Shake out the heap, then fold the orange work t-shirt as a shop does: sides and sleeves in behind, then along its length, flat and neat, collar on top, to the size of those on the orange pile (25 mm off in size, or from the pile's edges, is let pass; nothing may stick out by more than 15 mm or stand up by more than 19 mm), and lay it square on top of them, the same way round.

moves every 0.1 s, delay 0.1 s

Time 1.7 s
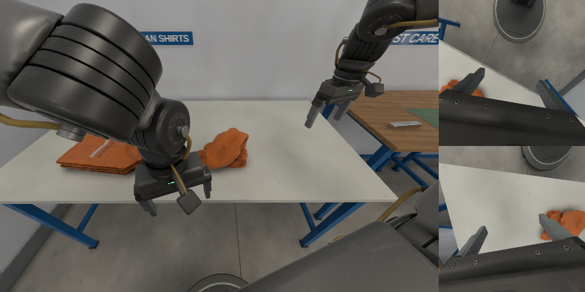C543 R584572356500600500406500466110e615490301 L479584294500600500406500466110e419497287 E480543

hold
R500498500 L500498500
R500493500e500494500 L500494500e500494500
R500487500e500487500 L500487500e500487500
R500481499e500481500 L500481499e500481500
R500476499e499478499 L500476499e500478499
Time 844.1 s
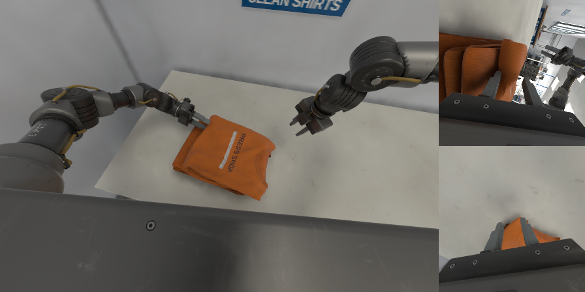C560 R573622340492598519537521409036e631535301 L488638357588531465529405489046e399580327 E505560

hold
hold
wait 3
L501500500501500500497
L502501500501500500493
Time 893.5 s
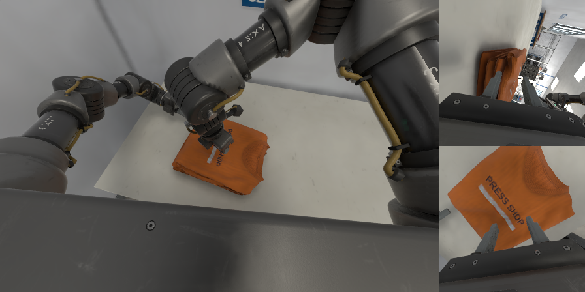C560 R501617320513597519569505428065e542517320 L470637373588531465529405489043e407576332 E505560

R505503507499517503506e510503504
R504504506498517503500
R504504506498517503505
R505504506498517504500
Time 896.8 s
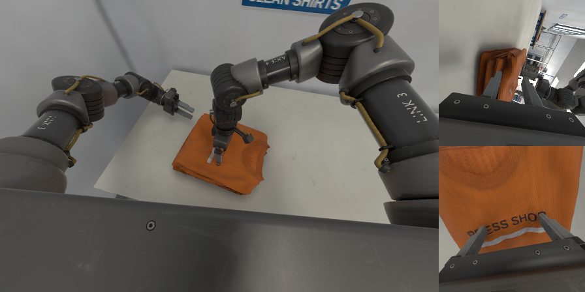C560 R505637327500600499464499407110e560540328 L470637373588531465529405489043e406576332 E505560

R500504500
R500503500
R500504500500501500500
R500504500
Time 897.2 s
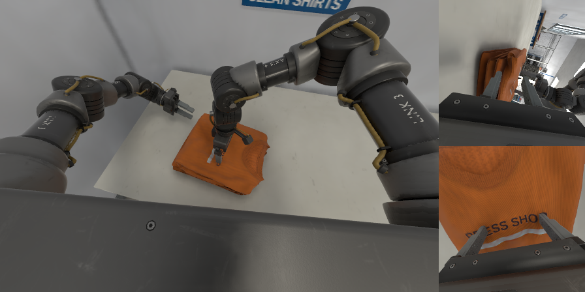C560 R505638327500600500463499407110e560542328 L470637373588531465529405489043e406575332 E505560

R500504499
R501504499
R501504500
R500504500
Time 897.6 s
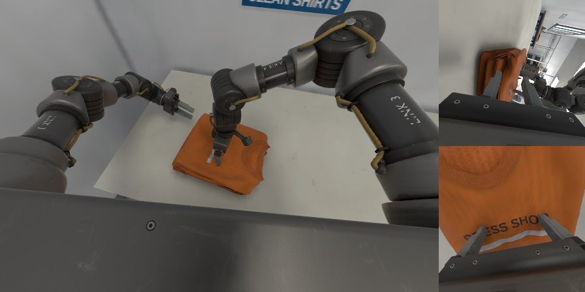C560 R505640327500600499463499407110e560543328 L470637373588531465529405489043e406575332 E505560

R500504500501500500500
hold
R500502500
hold
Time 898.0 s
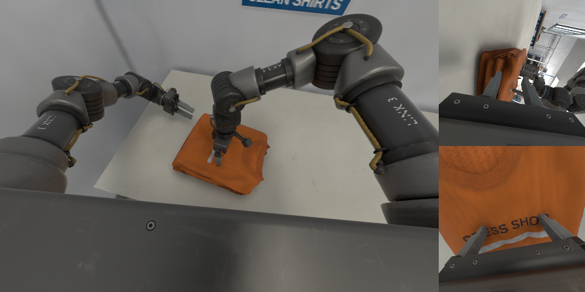C560 R505641327500600500463500407110e559544329 L470637373588531465529405489043e406575332 E505560

hold
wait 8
R500501500
R500502500
hold
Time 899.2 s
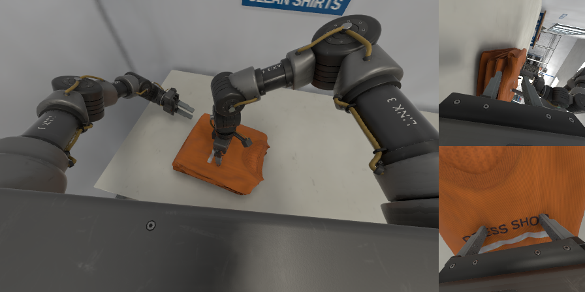C560 R505642327500600500463500407110e559544329 L470637373588531465529405489043e406575332 E505560

R500502499
R500502499
R501503500
R501503500
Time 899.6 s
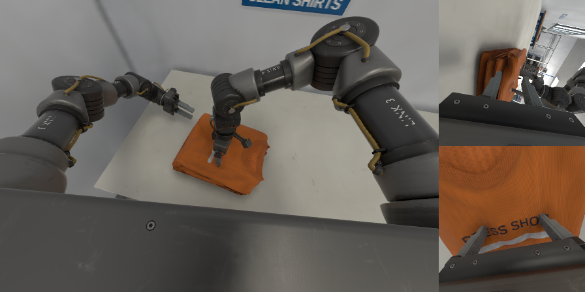C560 R505643327500600500463500407110e559545329 L470637373588531465529405489043e406575332 E505560

hold
R500502500
R500502500
R500503500
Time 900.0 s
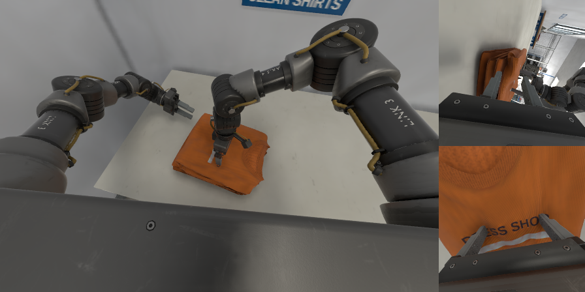C560 R505643327500600500463500407110e559546329 L470637373588531465529405489043e406575332 E505560

R500502500500499499500
hold
hold
hold
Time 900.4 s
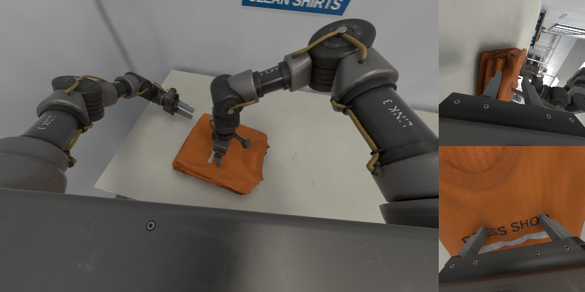C560 R505643327501600500464500407110e559546329 L470637373588531465529405489043e406576332 E505560

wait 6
R500502500
R500502500500500500496
hold
hold
hold
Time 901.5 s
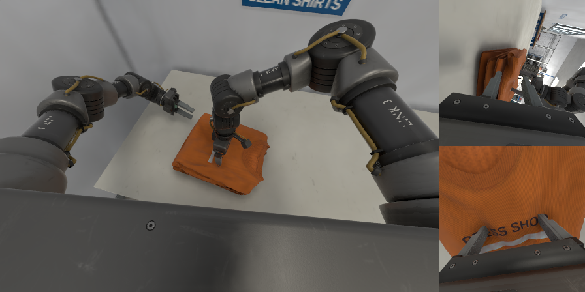C560 R505644327501600500463500407106e559546329 L470637373588531465529405489043e406576332 E505560

R501502500500500500497
hold
R500502500500500500497
hold
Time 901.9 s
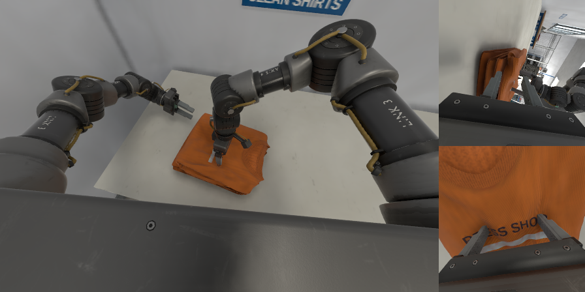C560 R505644327500600500463500407101e559546329 L470637373588531465529405489043e406575332 E505560

R500502499500500500497
hold
hold
hold
R501502500500500500497
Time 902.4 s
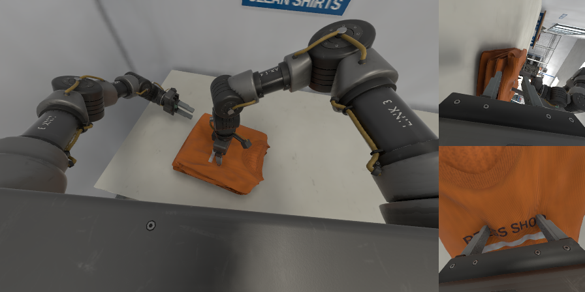C560 R505644327500600500463500407098e559546329 L470637373588531465529405489043e406576332 E505560

hold
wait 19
R500502500500500500497
hold
hold
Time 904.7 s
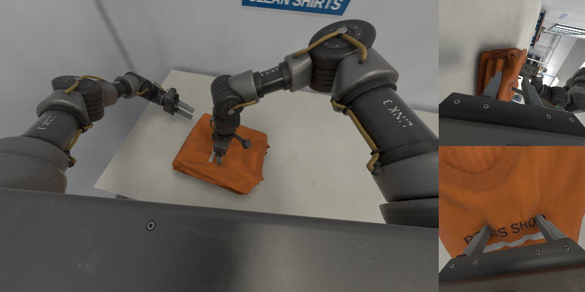C560 R505644327500600500463500407096e559546329 L470637373588531465529405489043e406575332 E505560

hold
R501503500500500500497
hold
R500502500500500500497
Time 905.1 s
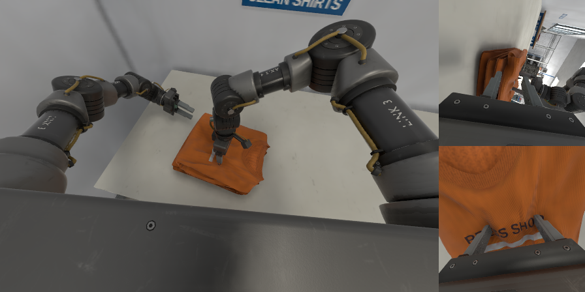C560 R505644327500600500463500407091e559546329 L470637373588531465529405489043e406575332 E505560

hold
R500502500500500500497
hold
hold
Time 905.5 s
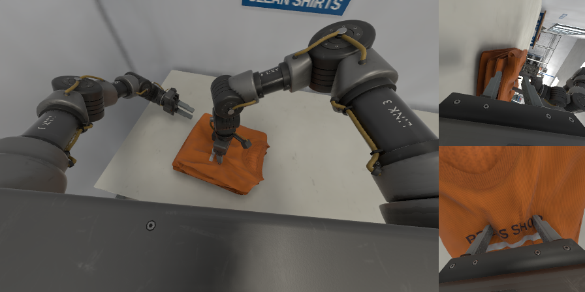C560 R505644327500600500463500407085e559546329 L470637373588531465529405489043e406576332 E505560

hold
R501503500
hold
R500502500
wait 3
R500495500
R500487500
R501480500500499500500
R501476500500497499496
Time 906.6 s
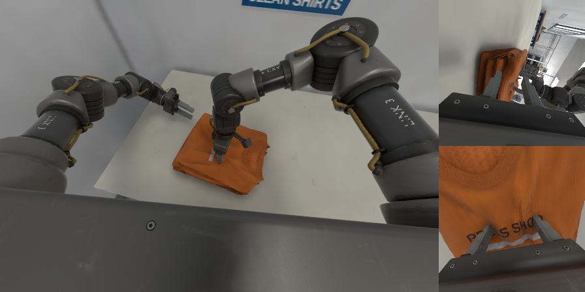C560 R505641327500600500464500407085e560543328 L470637372588531465529405489043e406575331 E505560

R501478501501492498500
R500482501501487497497
R501486502501484497500
R501486503501483497496
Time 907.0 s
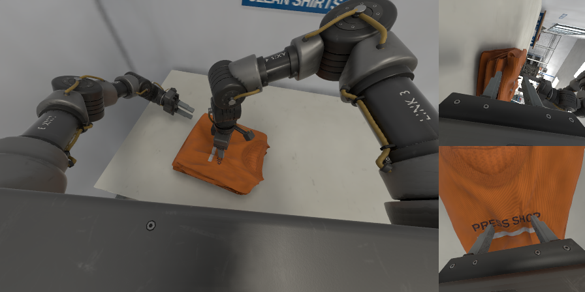C560 R506632328503600501476502403078e558536328 L470637373588531465529405489043e406575332 E505560

R502487504502483496500
R502488505502484496497e491482496
R502489505502484496500
R502489506501484497496
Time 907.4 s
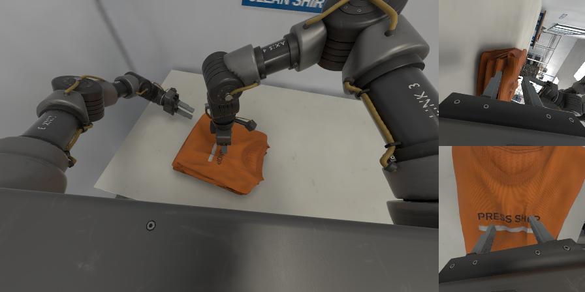C560 R506627329507600505500505400071e555529326 L470637373588531465529405489043e406575332 E505560

R502490507501484497500
R502491508501484497496
R502491509502484497500
R502491509502484496496
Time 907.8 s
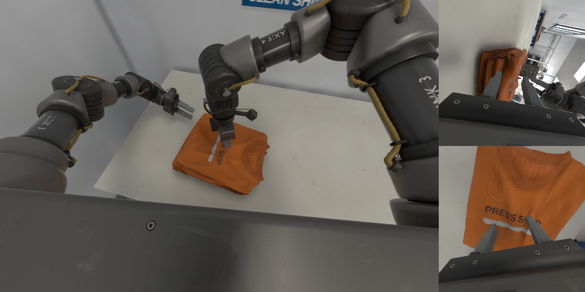C560 R507623332510599508523506403063e553525325 L470637372588531465529405489043e406575332 E505560

R503492510502484496500
R503493511501483497497
R503494512501483497500
R503494513502484497496
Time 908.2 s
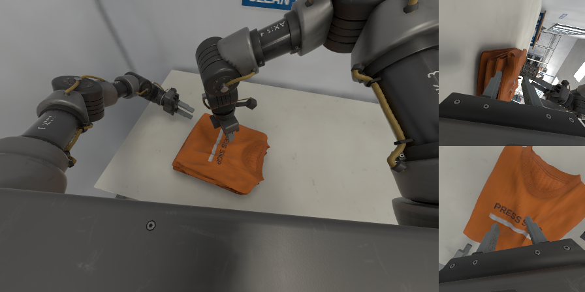C560 R508620337512598513546506411056e552521324 L470637373588531465529405489043e406576332 E505560

R503494513502484496500
R503495514502484496496
R503495515501484497500e498491497
R504496515501484497496
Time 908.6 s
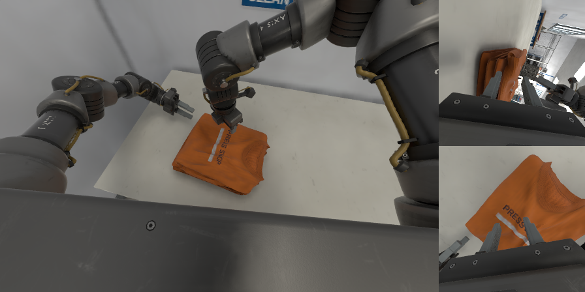C560 R509618342514597519565505425048e552518323 L470637373588531465529405489043e406575332 E505560

R504496516502484497500
R504497516502483497497
R504497518502483497500
R504498518502484497497
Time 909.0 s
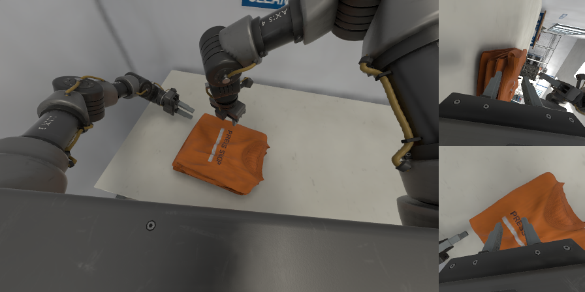C560 R511617349513596524582503442041e552516322 L470637373588531465529405489043e407576332 E505560

R503499517502486497500
R503499515501488497500
R502499512501490498500
R502499508501493499500
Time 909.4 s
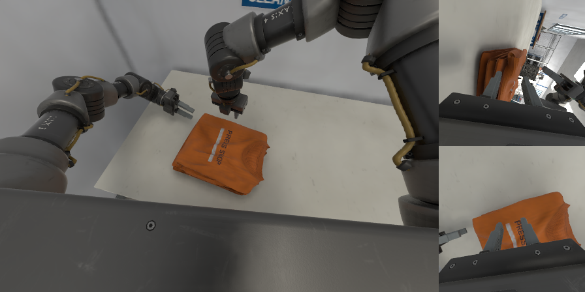C560 R512616356512595528591500459038e553516322 L470637373588531465529405489043e406576332 E505560

R502500504
R501500501500499500500
R500500500
hold
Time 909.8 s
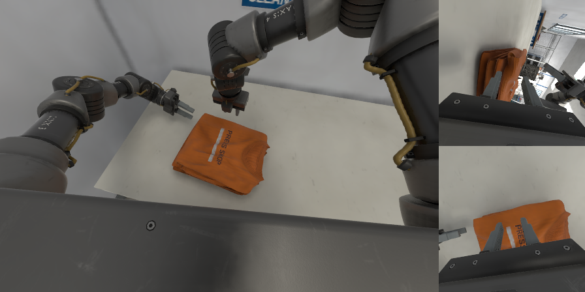C560 R513616357511595529593500464038e553516322 L470637373588531465529405489043e406576332 E505560

L500499500500500500503
L498495500
L496489501
L493483502
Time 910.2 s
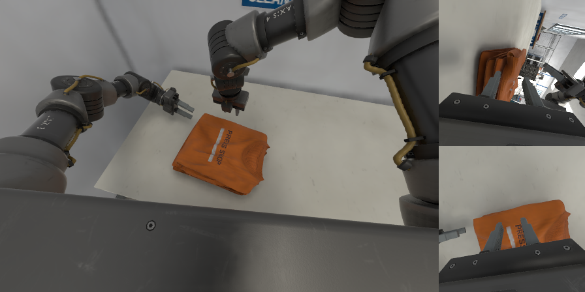C560 R513616357511595529593500463038e553516322 L469635373588531465529405489046e405574331 E505560

L493479503500499500500
L494479504500494501500
L496480504501489502504
L497481504501487503500
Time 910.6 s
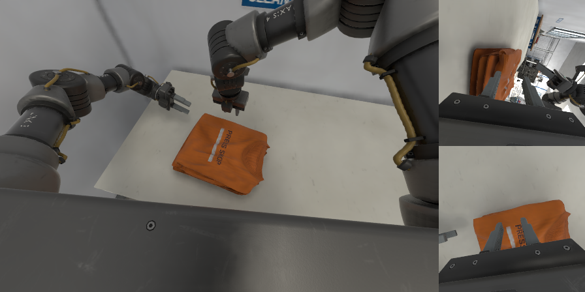C560 R513616357511595529593500463038e553516322 L467627374590532472531405491046e395570329 E505560

L497481504501486503506
L498484504500485503500
L498485504500485502500
L499487504500485502500
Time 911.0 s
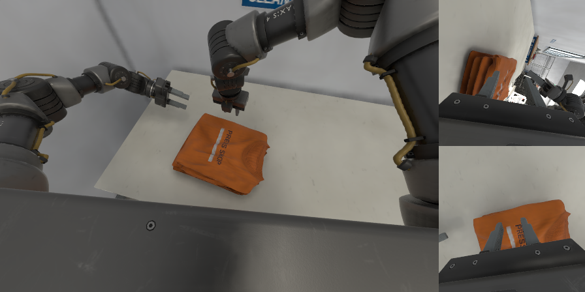C560 R513616357511595529593500463038e553516322 L466620376593537491536407497052e382570320 E505560

L498489504501486503500
L499492503501487502500
L499495503501488502503
L500498502500491501500
